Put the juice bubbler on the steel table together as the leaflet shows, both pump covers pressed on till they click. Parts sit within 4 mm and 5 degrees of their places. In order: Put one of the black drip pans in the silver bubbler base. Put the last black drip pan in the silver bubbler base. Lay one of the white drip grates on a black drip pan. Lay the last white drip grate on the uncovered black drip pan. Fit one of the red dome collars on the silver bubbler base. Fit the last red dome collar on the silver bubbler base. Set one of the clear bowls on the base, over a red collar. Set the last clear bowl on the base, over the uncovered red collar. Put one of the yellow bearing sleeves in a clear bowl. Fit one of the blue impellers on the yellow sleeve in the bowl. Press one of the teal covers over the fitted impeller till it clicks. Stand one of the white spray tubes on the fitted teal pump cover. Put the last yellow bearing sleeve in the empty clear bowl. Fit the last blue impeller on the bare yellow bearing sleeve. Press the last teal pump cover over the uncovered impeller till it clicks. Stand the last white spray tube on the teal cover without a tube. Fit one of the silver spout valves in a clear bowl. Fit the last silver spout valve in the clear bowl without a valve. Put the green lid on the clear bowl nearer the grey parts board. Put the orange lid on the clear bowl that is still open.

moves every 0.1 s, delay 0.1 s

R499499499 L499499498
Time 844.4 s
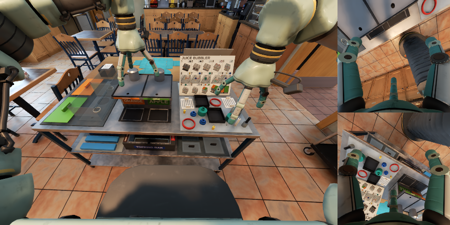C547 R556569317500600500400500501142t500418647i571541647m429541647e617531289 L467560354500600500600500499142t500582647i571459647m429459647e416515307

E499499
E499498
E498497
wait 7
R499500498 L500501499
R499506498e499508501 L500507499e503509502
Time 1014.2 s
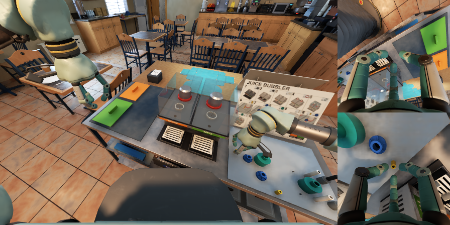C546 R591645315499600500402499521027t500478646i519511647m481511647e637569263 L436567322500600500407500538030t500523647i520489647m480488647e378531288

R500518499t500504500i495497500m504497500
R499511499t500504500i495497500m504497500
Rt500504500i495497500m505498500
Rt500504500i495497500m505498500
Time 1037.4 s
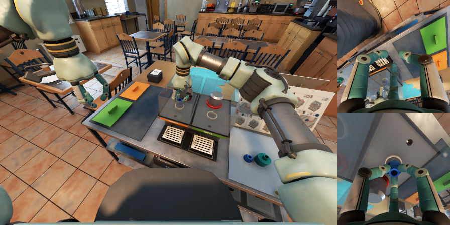C546 R514600360500600500404500528019t500484646i515509646m485510646e570553319 L436567322500600500407500538030t500523647i520489647m480488647e379530288

R502505499
R502505498
R501505498
R501506498
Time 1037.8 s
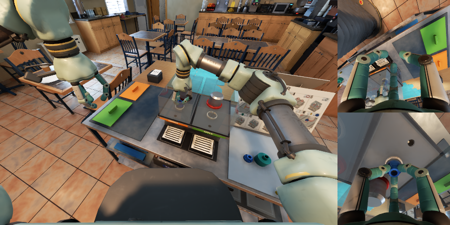C546 R515602360500600500404500528019t500484646i515510646m485510646e571554319 L436567322500600500407500538030t500523647i520489647m480488647e379530287

R501506499t500509496i486494493
R501506499
R501506499
R501505499
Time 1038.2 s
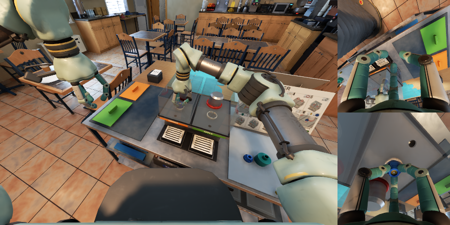C546 R515605360500600500404500528019t500483646i515510646m485510646e571556319 L436567322500600500407500538030t500523647i520489647m480488647e379530288

R501503498
hold
hold
hold
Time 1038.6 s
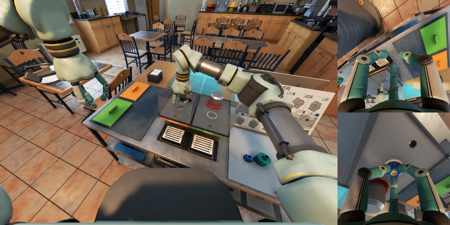C546 R515606360500600500404500528020t500483646i515510646m484510646e571557319 L436567322500600500407500538030t500523647i520489647m480488647e379530288

Rt500505498i493497497m507496497
R501499499t500501500i499500500m501500500
Rt500499500i501501500m499501500
Rt500497500i502501500m498501500
Rt500496500i503502500m497502500
Rt500494500i505503500m495503500
Ri506503500m494503500
Rt500497500i506503500m494502500
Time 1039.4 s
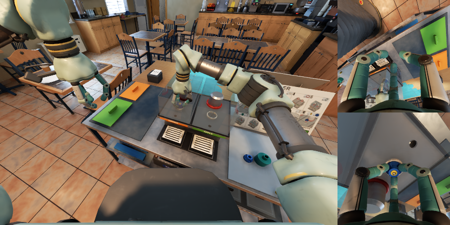C546 R515606361500600500404500528027t500478646i518511646m481512646e571557319 L436567322500600500407500538030t500523647i520489647m480488647e379530288

Rt500498500i504501500m498500500
Ri501500500
Rm501499500
R501497498i499499500
R501488498
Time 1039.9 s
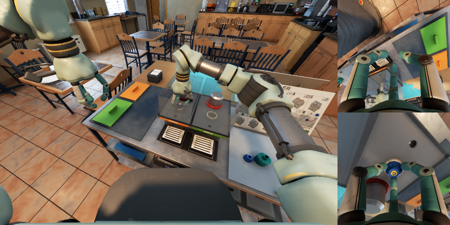C546 R515606360500600500404500528036t500474646i523513646m477513646e571557319 L436567322500600500407500538030t500523647i520489647m480488647e379530288

R501476498
R501463499
R501455499
R501446499
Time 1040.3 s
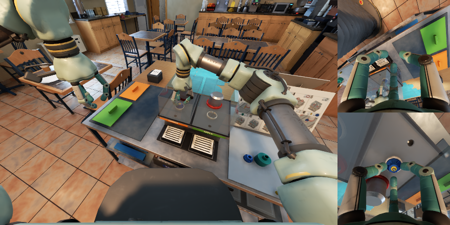C546 R515599360500600500404500528035t500474646i522513646m478513646e571553319 L436567322500600500407500538030t500523647i520489647m480488647e379530287

R502440498t500499500i501501500m499500500
R508439494
R517444489
R533460481500499500500
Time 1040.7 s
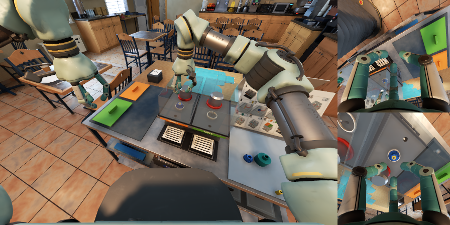C546 R515579360500600500404500528037t500474646i523513646m477513646e569538318 L436567322500600500407500538030t500523647i520489647m480488647e379530287

R547478474
R557492469500499500500
R559497468
R558498468e555507477
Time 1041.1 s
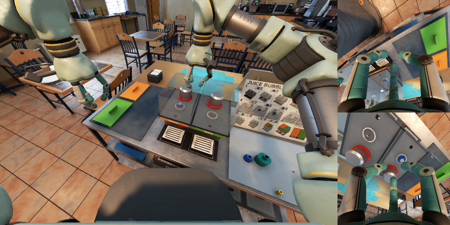C546 R529569352500600501404500527037t500473646i523514646m477513646e584531312 L436567322500600500407500538030t500523647i520489647m480488647e379530288

R557498468499499500500
R557498468
R557498468
R557498468500499500500
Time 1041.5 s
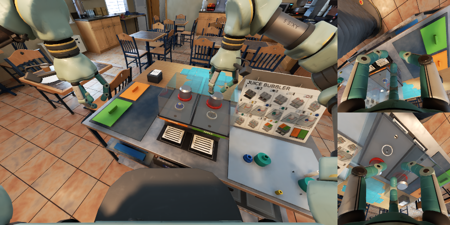C546 R549569341500600501404500526037t500473646i523514646m477513646e603534302 L436567322500600500407500538030t500523647i520489647m480488647e378530288

R557498468
R557500469
R556502469499499499500
R555509469
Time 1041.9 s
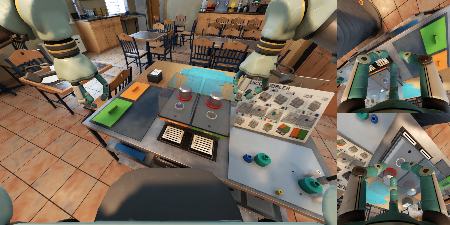C546 R570569330500600501403499526037t500473646i523514646m477513646e620535287 L436567322500600500407500538030t500523647i520489647m480488647e378530288

R553518470
R548529473500499500500
R543538476
R537546479
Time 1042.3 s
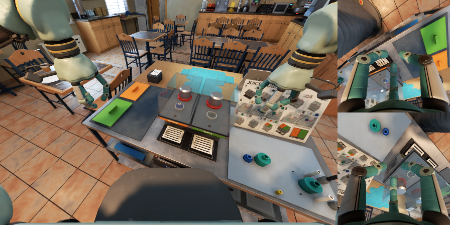C546 R589575320500600501403500525037t500473646i523514646m477513646e633540271 L436567322500600500407500538030t500523647i520489647m480488647e378530288

R534550481500499499500
R531552482
R530552483
R530553483500499500500
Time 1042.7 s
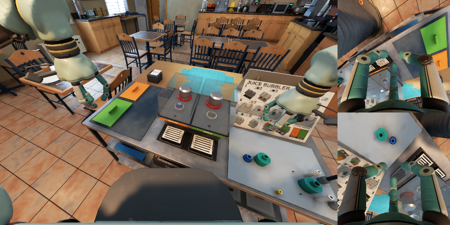C546 R601592313500600501403500523037t500473646i523514646m477513646e640551256 L436567322500600500407500538030t500523647i520489647m480488647e378530288

R530552483
R529551483500499500500
R527549484
R522544487
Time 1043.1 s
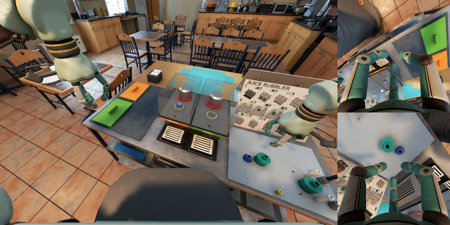C546 R612612308500600500402500522037t500473646i523514646m477513646e643556244 L436567322500600500407500538030t500523647i520489647m480488647e378531288

R516539490
R509531494
R505524496
R501513498
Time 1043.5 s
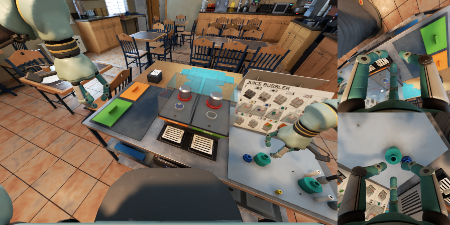C546 R619627304500600500402500522037t500473646i523514646m477513646e644558238 L436567323500600500407500538030t500523647i520489647m480488647e378530288

hold
hold
hold
hold
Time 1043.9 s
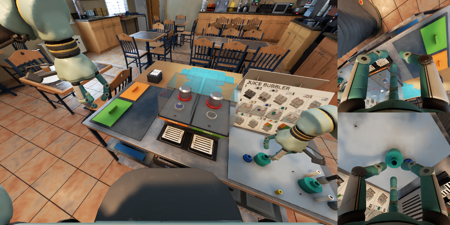C546 R620631304500600500402500522037t500473646i523514646m477513646e644559238 L436567322500600500407500538030t500523647i520489647m480488647e378530288

hold
hold
R498498500
hold
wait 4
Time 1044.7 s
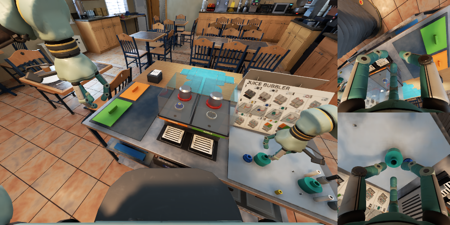C546 R619631304500600500402500522037t500473646i523514646m477513646e644559238 L436567322500600500407500538030t500523647i520489647m480488647e378530288

hold
R499508498500499500500
R499517498
R499524497
R499523498500500500500t500503500i497498500m503499500
R499521498t500504500m504498500
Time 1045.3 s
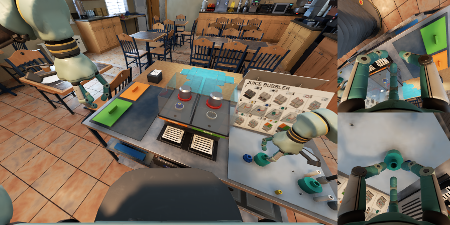C546 R619636304500600500402500521037t500473646i523514646m477513646e643560239 L436567323500600500407500538030t500523647i520489647m480488647e378530288

R499518499t500504500i497498500
R499511499t500504500i497498500m504498500
Rt500504500i497498500m504498500
Rt500504500i496498500
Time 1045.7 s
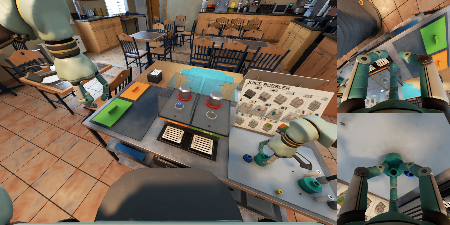C546 R619643303500600500402500521029t500478646i520512646m481511646e643561241 L436567322500600500407500538030t500523647i520489647m480488647e378530288

R500499499t500504500m504498500
Rt500499500i496498500m504498500
Rm499500500
R499499499i496498500m499500500
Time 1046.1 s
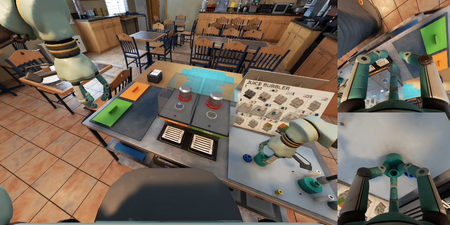C546 R619643303500600500402500521022t500481647i516510646m484510647e643561241 L436567322500600500407500538030t500523647i520489647m480488647e378531288

Rt500505499i496498498m505497498
Rt500509497i492495495m511494495
Rt500511496i490494494m513493494
Rt500507497i492495496m510495496
hold
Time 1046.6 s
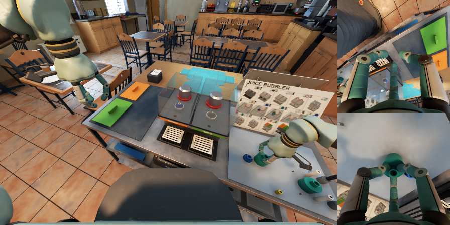C546 R619643303500600500402500521019t500482646i515508646m485509646e643561241 L436567323500600500407500538030t500523647i520489647m480488647e378530288

hold
R499488499
R499477499
R499462499
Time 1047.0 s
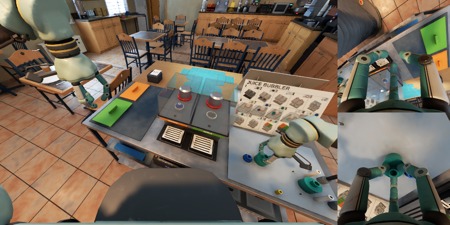C546 R619643303500600500402500521019t500482646i515508646m485509646e643561241 L436567322500600500407500538030t500523647i520489647m480488647e378530288

R499454499t500507497i491497496m509494495
R497446500
R495441502500501500500t500508497i490496496m509493495
R489438505t500509496i489495494m511492494
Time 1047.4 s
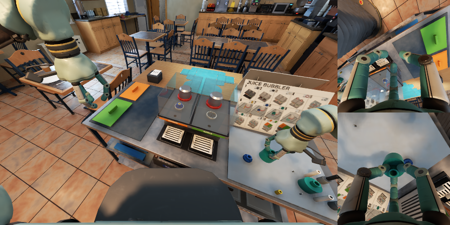C546 R619628303500600500402500521019t500482646i515508646m485509646e644558238 L436567322500600500407500538030t500523647i520489647m480488647e378530288

R483438508t500510495i487494493m512492493
R477440512499501500500e496490529
R473442514m513492493e494487535 Le500499500
R471443515
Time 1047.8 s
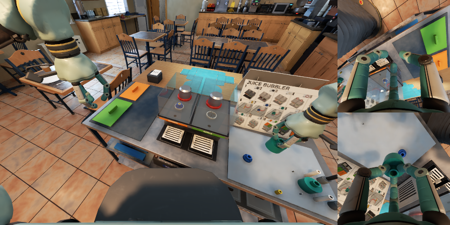C546 R614607306500600501402500522018t500482646i514508646m485509646e643556242 L436567323500600500407500538030t500523647i520489647m480488647e378531288

R470444514500501500500
R470443514
R470444515500501500500
R467446516
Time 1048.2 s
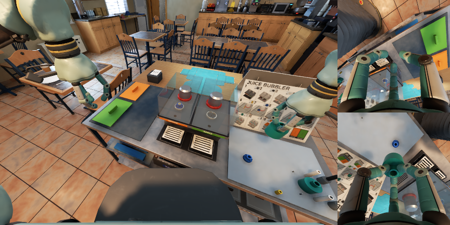C546 R604587312500600500403500523018t500482646i514508646m485509646e640550255 L436567322500600500407500538030t500523647i520489647m480488647e378530288

R464450519e477464541
R458457522500501500500e473464542
R453466524e470468542
R448477526500501500500
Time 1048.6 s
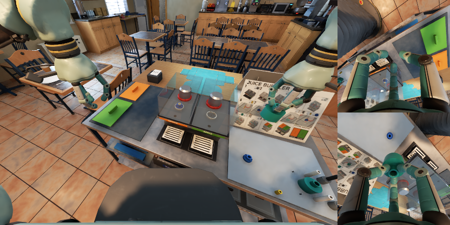C546 R592569319500600500403500524018t500482646i514508646m485509646e633538269 L436567322500600500407500538030t500523647i520489647m480488647e378530288

R445487528500501500500
R443494529i488495494
R443498529
R443499529
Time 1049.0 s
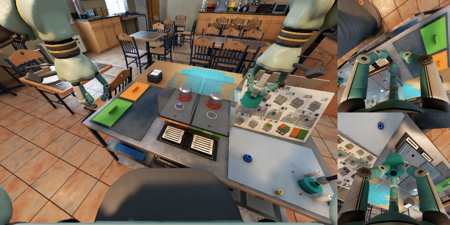C546 R573563329500600500403501525018t500482646i514508646m485509646e621531285 L436567322500600500407500538030t500523647i520489647m480488647e378530288

R443498529501501500500
R443498529
R444498529
R444499529500501501500
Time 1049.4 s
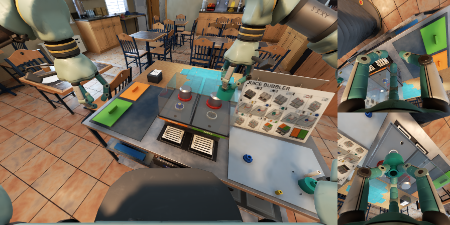C546 R553563340501600500404501526018t500482646i514508646m485509646e604529300 L436567322500600500407500538030t500523647i520489647m480488647e378530288

R444499529
R444499529
R445501528501501500500
R448510527
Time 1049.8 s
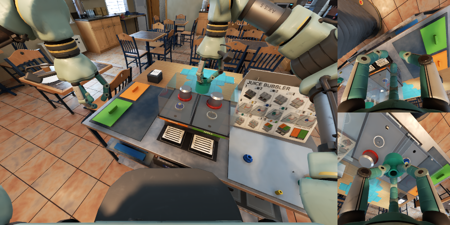C546 R533563351500600499404500527018t500482646i514508646m485509646e585528310 L436567322500600500407500538030t500523647i520489647m480488647e379530287

R454521523
R469536516
R484546508e487539513
R496548502
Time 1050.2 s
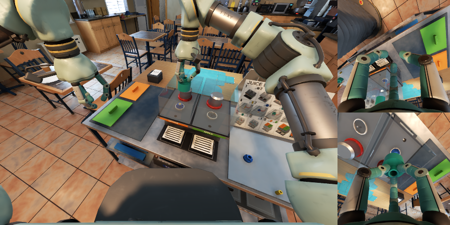C546 R516569360501600499404501528018t500482646i514508646m485509646e567531316 L436567322500600500407500538030t500523647i520489647m480488647e379530287

R501543499
R502533498
R501524498
R500513498t501509496i488496494m514492492
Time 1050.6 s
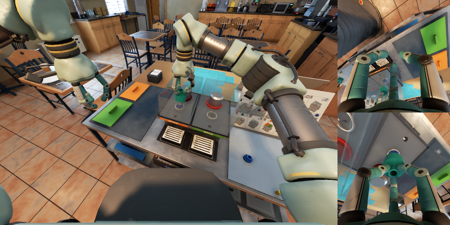C546 R514586361500600500404500528018t500482646i514508646m485509646e568544319 L436567322500600500407500538030t500523647i520489647m480488647e379530287

hold
hold
hold
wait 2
R502499498
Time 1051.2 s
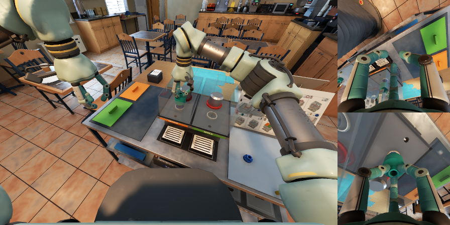C546 R514589361500600500404500528018t500483646i514509646m486509646e569547319 L436567322500600500407500538030t500523647i520489647m480488647e379530287

R503499498
hold
hold
hold
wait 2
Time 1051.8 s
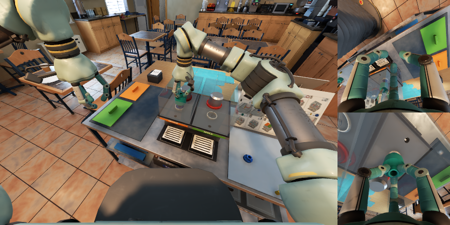C546 R515589360500600500404500528018t500483646i514509646m486509646e569547319 L436567322500600500407500538030t500523647i520489647m480488647e379530287

hold
R501500498
R501502498
R500505499501500500500
R500506499
R500506499
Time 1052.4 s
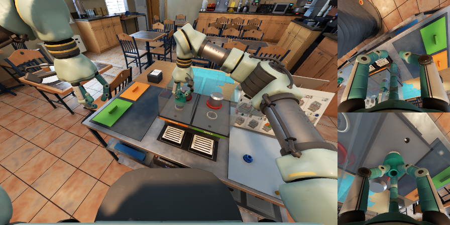C546 R515591360500600500404500528018t500483646i514509646m486509646e569548319 L436567322500600500407500538030t500523647i520489647m480488647e379530287

R501505499501500500500
R501505500
R501505499t501509496m513491492
R501506499t501509496
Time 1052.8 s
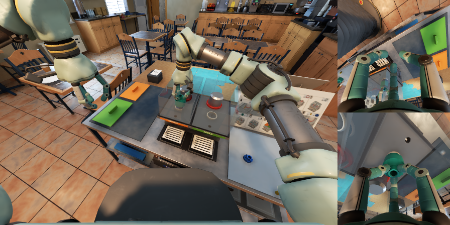C546 R514593361501600501404500528018t500483646i514509646m486509646e570549319 L436567322500600500407500538030t500523647i520489647m480488647e379530287

R501506498t501509496i487496494
R501506499t501509496
R501505499t501509496
R501505499t501509496
